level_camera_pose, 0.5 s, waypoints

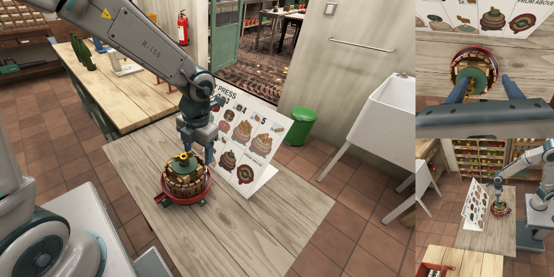R -29 402 378, -1 100 0, 77 0 -64, 71. Base. Camera 582, 0 67 74, 100 0 0
R493601344499600500577500436071 B500500500

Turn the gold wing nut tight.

R493601336500600500586500449070
